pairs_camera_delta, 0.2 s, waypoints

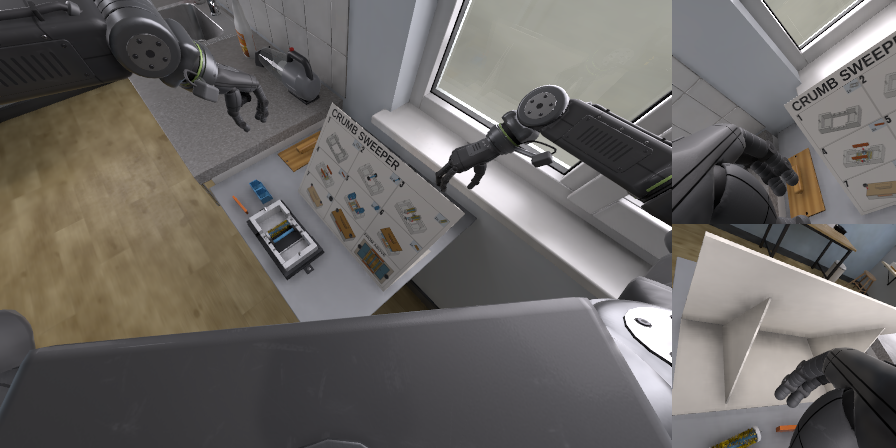R 292 -93 566, 9 56 82, -99 1 11, 50, tips 13 7 105, 20 69 106, 5 71 105, -9 33 56, -18 32 50. L -162 -201 458, 0 47 89, -58 72 -38, 24, tips 13 -21 104, 20 -57 105, 5 -58 105, -8 -34 55, -18 -32 50. Base. Head -5 62. Camera 652, 0 -47 -88

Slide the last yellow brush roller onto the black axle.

R: position x=-8 y=+11 z=+26 rotation rx=-1.0 ry=-4.5 rz=-11.5 grip=-8 thumb thumb_x=+1 thumb_y=+12 thumb_z=-1 index index_x=-1 index_y=-5 index_z=+0 middle middle_x=+0 middle_y=-5 middle_z=-1 ring ring_x=+0 ring_y=+1 ring_z=-1 little little_x=+1 little_y=+1 little_z=-1 | L: position x=+0 y=+0 z=+0 grip=+1 thumb thumb_x=+0 thumb_y=+0 thumb_z=+0 middle middle_x=+0 middle_y=+0 middle_z=+0 ring ring_x=+0 ring_y=+0 ring_z=+0 little little_x=+0 little_y=+0 little_z=+0 | base forward=+0 left=+0 turn_left=+0.0
